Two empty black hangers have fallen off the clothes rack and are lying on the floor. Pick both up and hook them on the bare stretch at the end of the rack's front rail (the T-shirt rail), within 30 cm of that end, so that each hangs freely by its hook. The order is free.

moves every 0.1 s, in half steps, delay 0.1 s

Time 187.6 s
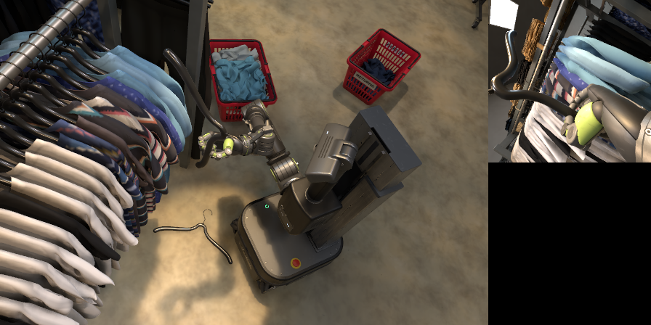C558 R518721393444474421417511555004t518535597i522561597m507550561r488548555l474546551e567782471

R498464638462510447500e501494498
R494482639463502444500e507494502
R488502639463496442500
R480522633463488442500
R470542625464486446500
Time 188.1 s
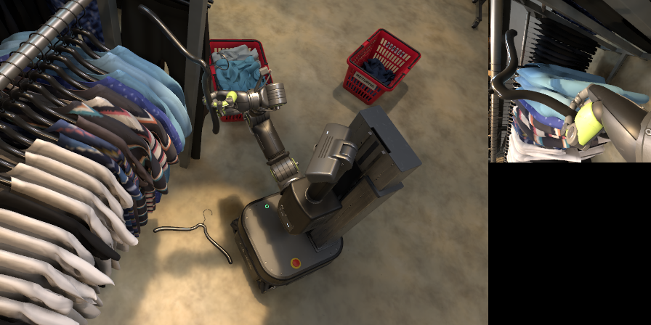C558 R516717428430480431437563545004t518535597i522561597m507550561r488548555l474546551e569783472

R459560618467490449500
R451570606470494454500
R451572583476500461500
R457562560483504470500
R467548539490506480500
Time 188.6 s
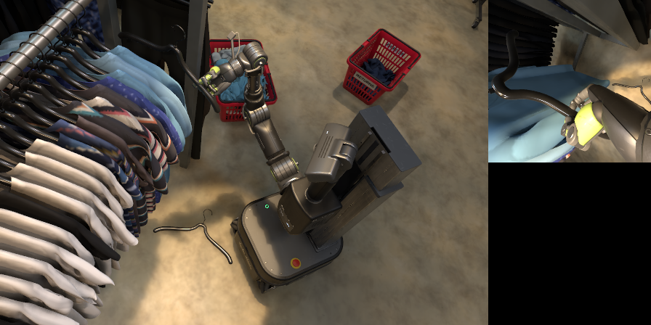C558 R506732455429490430467592521004t518535597i522561597m507550561r488548555l474546551e569787475

R479528521495506489500t504520490i505480480
R490512507
hold
R501498498502502499500
hold
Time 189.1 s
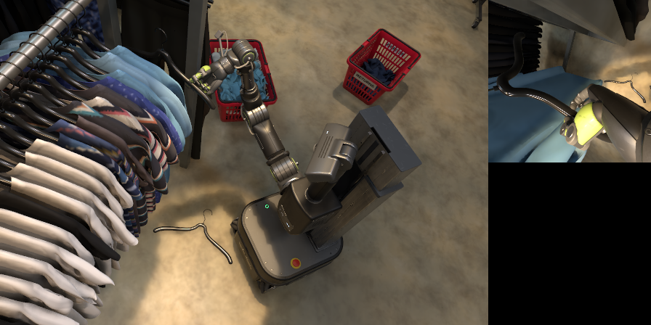C558 R502738459426493433474595518005t519534598i522561597m507550561r488548555l474546551e569788475

hold
hold
R499494498
R499486498e498488499
R502474499e500476500
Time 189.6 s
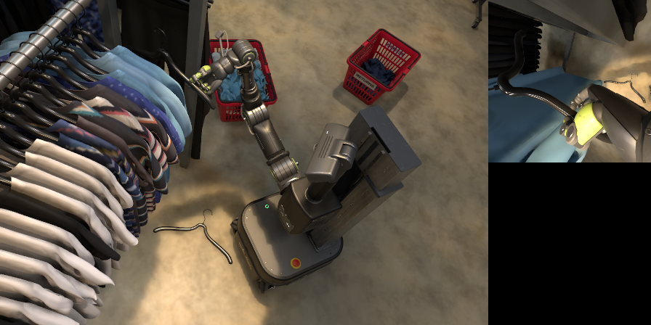C558 R502737459426493433475595519005t519534598i522561597m507550561r488548555l474546551e569787475

R502462499e500466500
R502454499e499456498
R499448498e499450496
R501450498e499452498
R501450498e499452498
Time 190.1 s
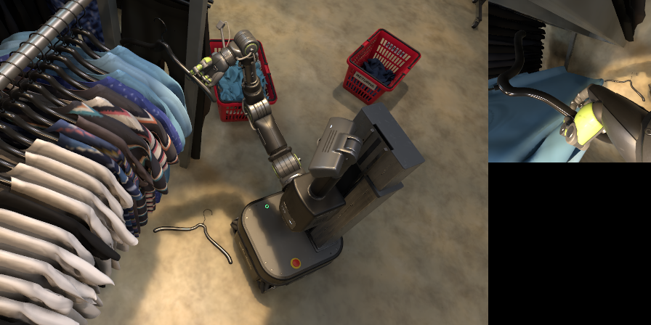C558 R502726459426493433475595519005t519534598i522561597m507550561r488548555l474546551e569776474

R499456498e500458500
R499456498e500458500
R501458498e501460502
R501458498e501462502
R501456498e500458500
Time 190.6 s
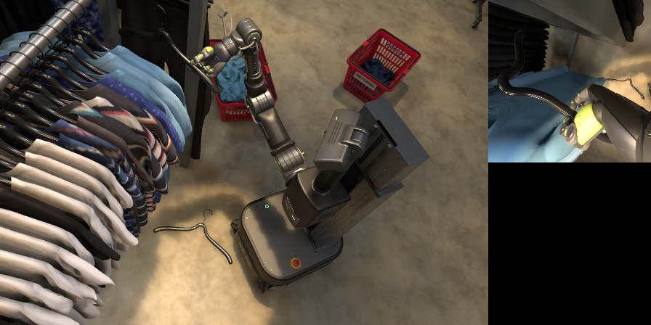C558 R502715459426493433475595519005t519534598i522561597m507550561r488548555l474546551e569765474

R500460500e501462502
R502456499e500460500
R501456498e500458500
R501456498e500458500
R499460498e501462502
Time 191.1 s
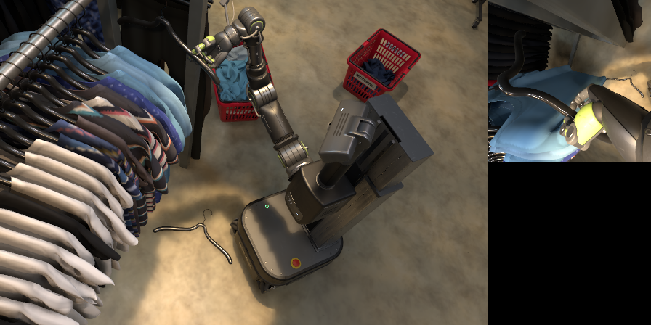C558 R502704459426493433475595519005t519534598i522561597m507550561r488548555l474546551e569755474

R499456498e500460500
R501458498e501460502
R501456498e501460502
R501454498e501458502
R501452498e500456500
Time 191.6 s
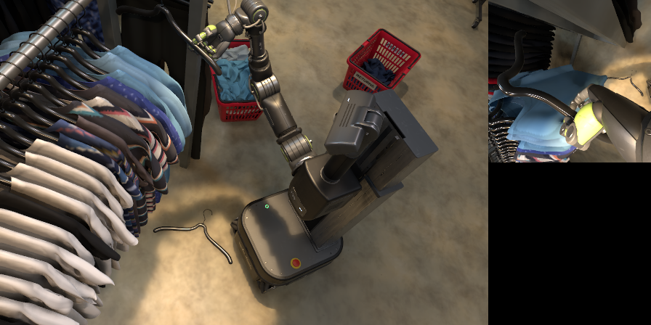C558 R502693459426493433475595519005t519534598i522561597m507550561r488548555l474546551e569744474

R501456498e500458500
R500458500e500458500
R500458500e500460500
R501458498e501462502
R501466496e502468506
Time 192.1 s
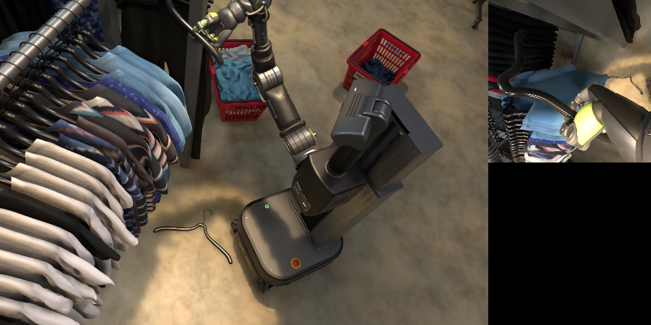C558 R502684459426493433475595519005t519534598i522561597m507550561r488548555l474546551e569734474

R501476498e502478508
hold
hold
hold
hold
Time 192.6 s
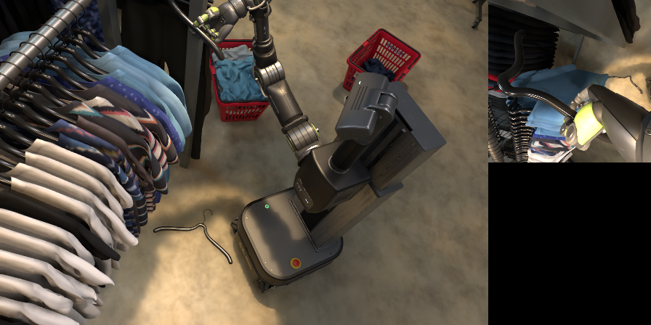C558 R502681459426493433475595519005t519534598i522561597m507550561r488548555l474546551e569731475

R501496498
hold
R496498495
R489498491501498502500
R476498482499498502500
R461498474497496505500
R451498466495494506500
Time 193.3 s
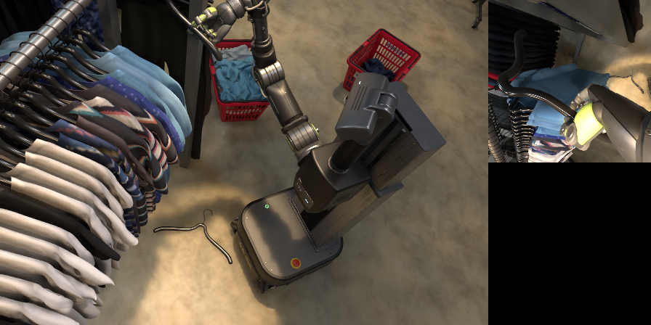C558 R498681457427492433474595518005t519534598i522561597m507550561r488548555l474546551e568731474

R446500464495494506500
R444500464495496506500
R444498464495496506500
R444498466495494506500
R448500471495496506500
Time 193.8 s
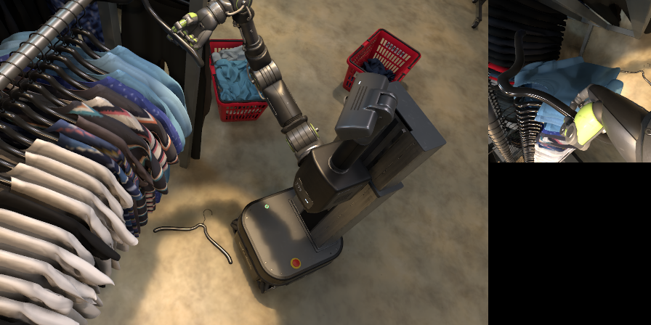C558 R485681448430486430469594512005t519534598i522561597m507550561r488548555l474546551e564728470

R453500482497498505500
R462500497499498502500
R467502507
R475508514
R481512512
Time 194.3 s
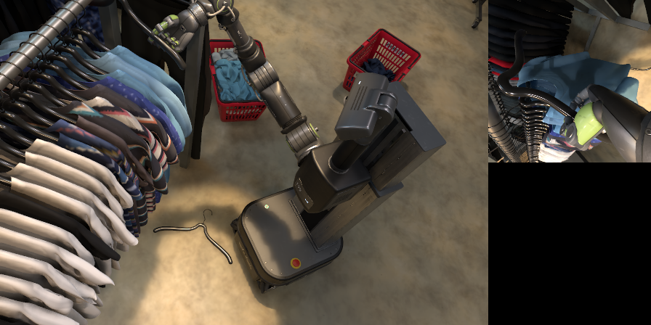C558 R474681447432484428467594509005t519534598i522561597m507550561r488548555l474546551e561725466

R484518511
R486520508
R488522508
R488520508
R489518505
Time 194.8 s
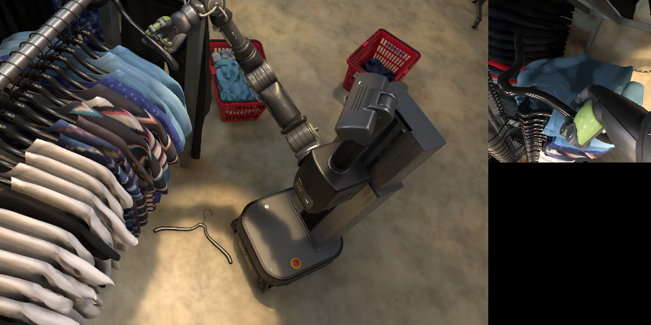C558 R469687449432483428467594509005t519534598i522561597m507550561r488548555l474546551e561728467

R493516504
R496512501
R498508501
hold
hold
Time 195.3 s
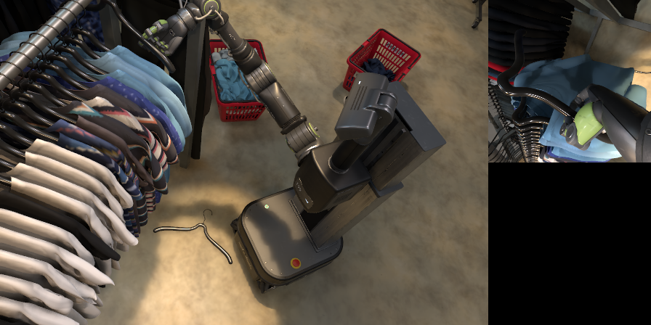C558 R468690450432484428467594510005t519534598i522561597m507550561r488548555l474546551e561729468

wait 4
R504496499
hold
hold
hold
Rt502513494i503486489
Rt500502499i500497498
Rt500499500i500501500
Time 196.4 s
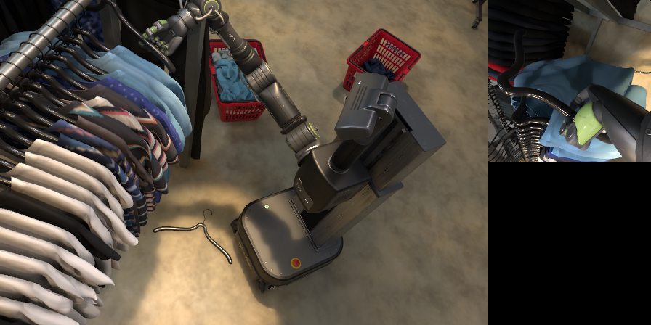C558 R468690451432484428467594510006t519534598i522561597m507550561r488548555l474546551e561729468

Rt500498500i500501500
Rt500498500i500502500
Rt500497500i500502500
Rt500493500i499510501m500500503r500499502l500499502
Rt500489500i498516501m500500505r500499503
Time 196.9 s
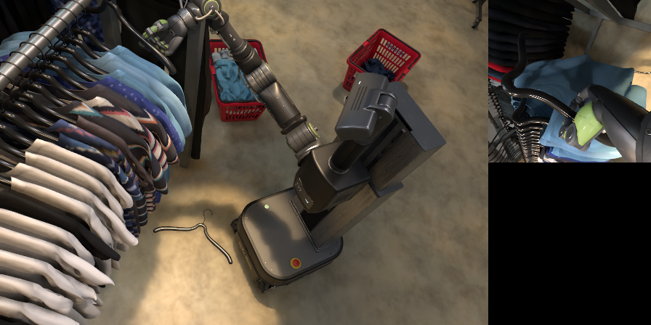C558 R468690451432483428467594510012t519529598i521565597m507550561r488548555l474546551e561729468

Rt500488501i498516500r500498504l500499505
Rt500492501m500500505r500499505l500499503
Rt500498499i499504499m499500505
Rr500500504l500499503
hold
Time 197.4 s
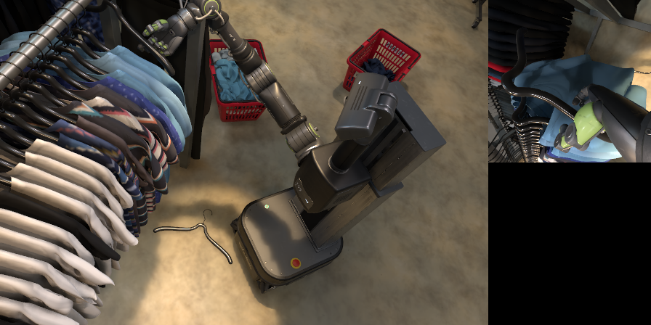C558 R468690451432484428467594510030t519519598i519581597m506550569r488546561l474544556e561729468

Rm500500501
R502500499
R504500501
R507498502
R514498504
R524498505
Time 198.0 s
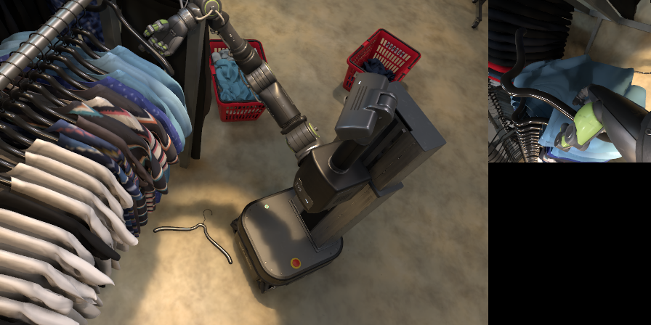C558 R468690451432484428467594510029t519520597i519581597m506550570r488546563l474544558e562730469

R540498507
R556494505
R570488498502500501500
R579478492507504502500
R582460489514510506500
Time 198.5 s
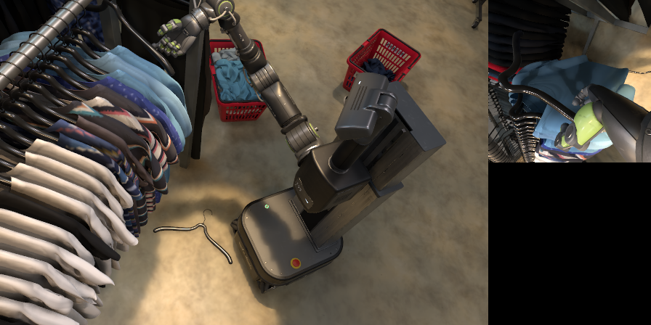C558 R483688452431484429466593512029t519520597i519581597m506550570r488546563l474544558e567736475

R580440481520514511500
R574424466526522519500
R563422444532528524500
R549432417533530528500
R537450396532530530500
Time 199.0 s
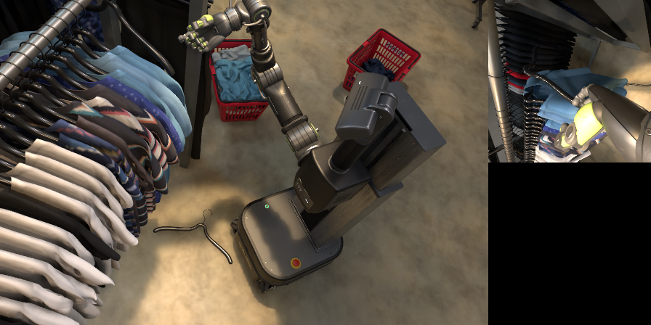C558 R500672442421487441457581540029t519520597i519581597m506550570r488546563l474544558e568730473

R525474378530528531500
R516494368530524531500e477474469
R509514366527520530500
R504530368525518530500
R503544372526516532500
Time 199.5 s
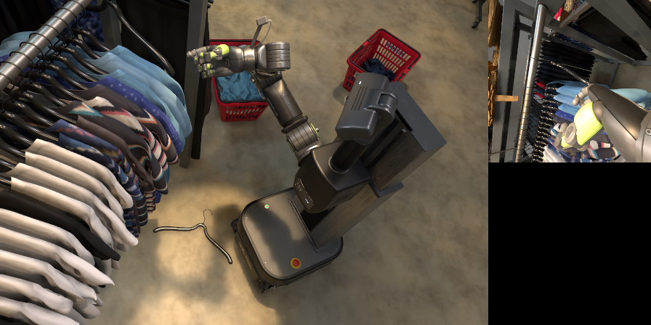C558 R503671411414477454450555567029t519520597i519581597m506550570r488546563l474544558e563723466

R499554375526512534500
R497564382527506536500
R496574387528502538500
R499584396528500538500
R501592402530496539500
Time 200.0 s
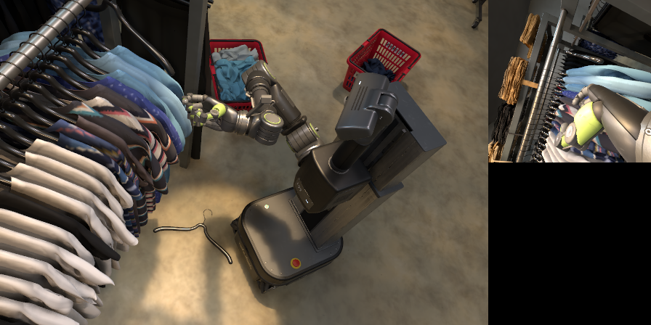C558 R503686385420464453443525578029t519520597i519581597m506550570r488546563l474544558e555721455

R502600412531490541500e467524466
R501606425533486541500
R504614434534484540500
R509616445538482539500
R513620459542480536500
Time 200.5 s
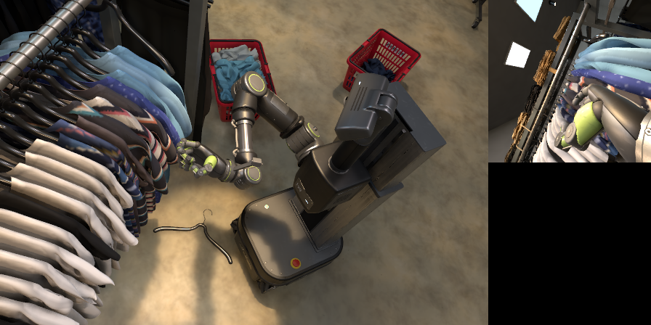C558 R504712365439455435434482573029t519520597i519581597m506550570r488546563l474544558e548727448

R514624471543478535500
R516626483545476533500
R518628491546476530500
R521624502549476525500
R526622509550474523500
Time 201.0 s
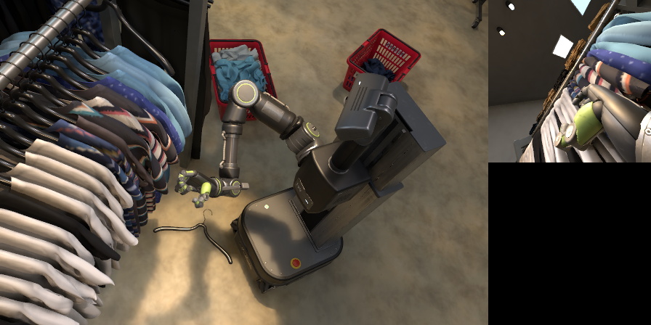C558 R508744359465471411434440545029t519520597i519581597m506550570r488546563l474544558e546733450

R527618515550474523500
R529616521552472520500
R530610525553472516500
R532602530552470514500
R532596532552470514500
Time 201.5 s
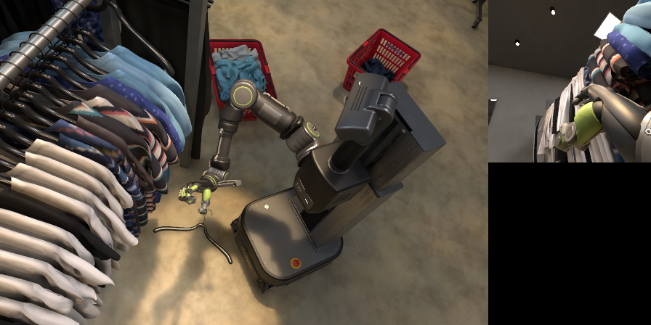C558 R515775364489509401441419499029t519520597i519581597m506550570r488546563l474544558e548732452

R531590535553470512500
R529582535553470510500
R529578537554470507500e503464474
R528572540554470507500
R529568542554472505500
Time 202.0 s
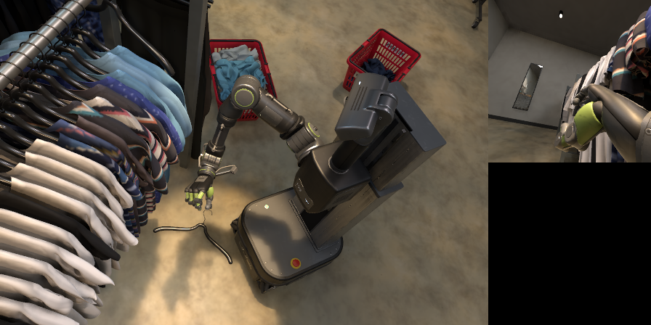C558 R524798374511552415455427449029t519520597i519581597m506550570r488546563l474544558e548724446

R529564544556472505500
R528560546556472505500
R526560549556472507500
R526560549554472505500
R527560550554472505500
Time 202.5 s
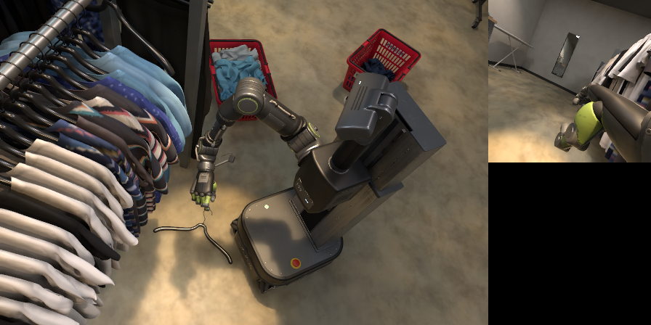C558 R531817388525587457477463410029t519520597i519581597m506550570r488546563l474544558e549717432

R527556550552472506500
R526550547547474505500
R521542538538478503500e502500456
R516530527528484502500e502502470
R511518516517490501500e500502479
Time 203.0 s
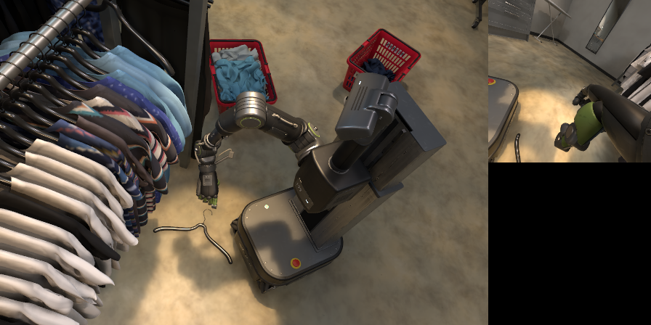C558 R537828399527596494496495400029t519520597i519581597m506550570r488546563l474544558e549716419

R506508507
R502502501502498501500
hold
hold
hold
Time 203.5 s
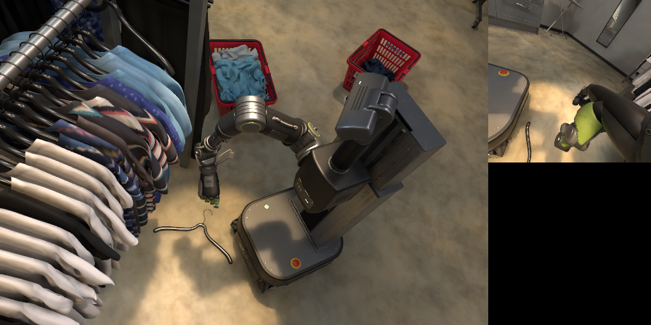C558 R538830401526597500499500400029t519520597i519581597m506550570r488546563l474544558e549716418

R500502500e502504499
R500512500e502514499
R502524499e500524500
R501534498e500534500
R501544498e498544501
R500554500e494554502
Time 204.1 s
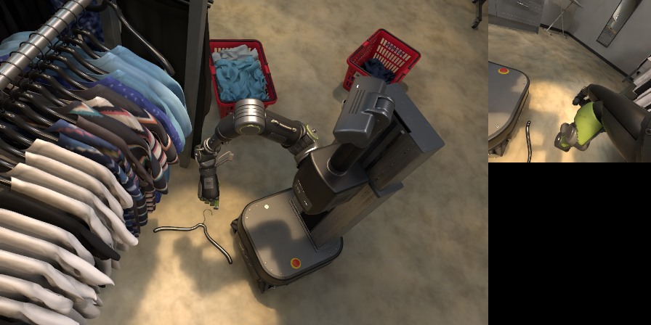C558 R538837401526597500499500400029t519520597i519581597m506550570r488546563l474544558e549723418

R500550500e496550501
R500546500e498548501
R502544499e500544500
R502542499e500542500
R502538499e501540502
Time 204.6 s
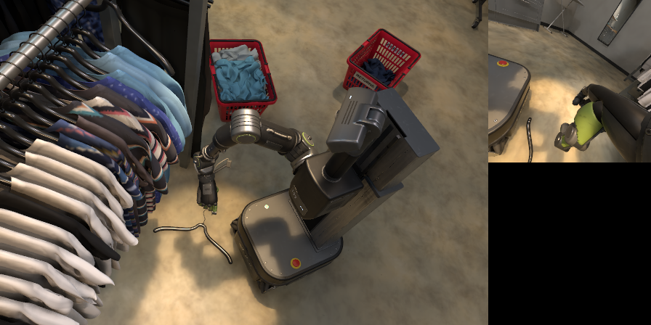C558 R538849401526597500499500400029t519520597i519581597m506550570r488546563l474544558e548736418

R500540500e501542502
R500544500e500546500
R500546500e500548500
R502546499e500546500
R502540499e502542499
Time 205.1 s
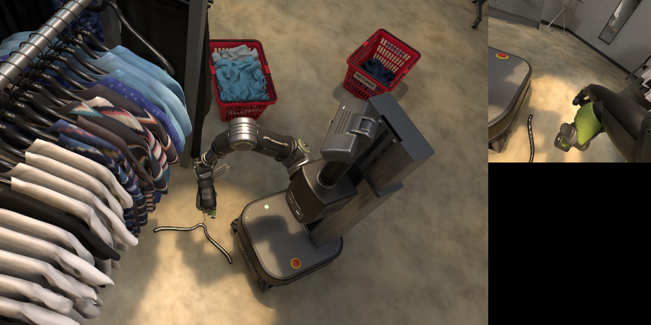C558 R537860401526597500499500400029t519520597i519581597m506550570r488546563l474544558e548747418

R502540499e502542499
R500544500e500546500
R500546500e500546500
R499546498e500548500
R499546498e500546500
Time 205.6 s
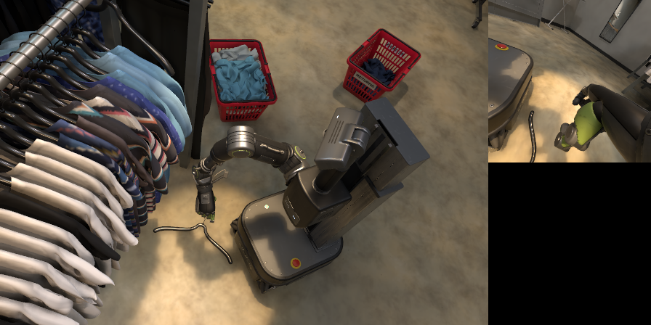C558 R538872401526597500499500400029t519520597i519581597m506550570r488546563l474544558e548758418

R500542500e500544500
R502538499e502540499
R502528499e508532498
R502518499e506522498
hold
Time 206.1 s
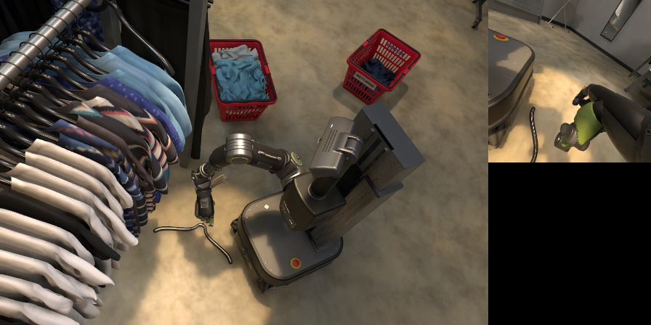C558 R538880401526597500499500400029t519520597i519581597m506550570r488546563l474544558e549767418

hold
hold
R500504500
R500512500e501514502
R500524500e501526502
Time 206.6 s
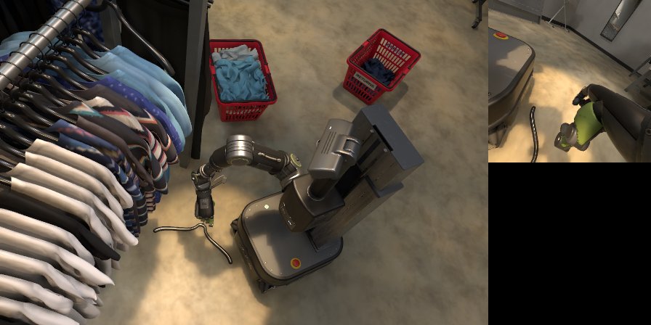C558 R538881401526597500499500400029t519520597i519581597m506550570r488546563l474544558e549768418

R500534500e502536499
R500544500e500544500
R499554498e496554501
R499558498e494556502
R500552500e496552501
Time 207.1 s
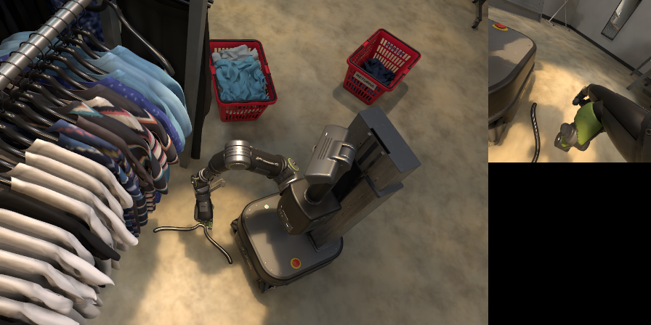C558 R537892401526597500499500400029t519520597i519581597m506550570r488546563l474544558e548780418

R502546501e500548500
R502546499e500548500
R500548500e500548500
R500548500e498548501
R500544500e500544500
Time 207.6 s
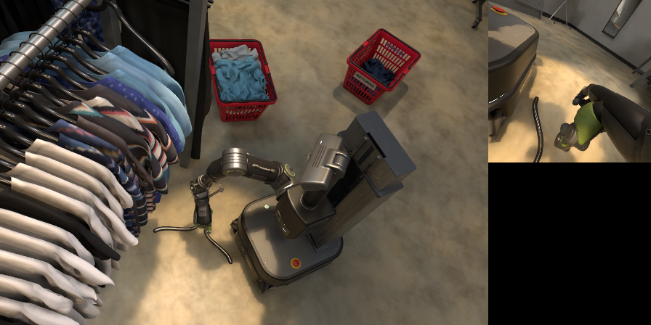C558 R537905401526597500499500400029t519520597i519581597m506550570r488546563l474544558e548792418

R500542500e500544500
R500544500e500544500
R500544500e500546500
R502542499e500544500
R502542499e500542500
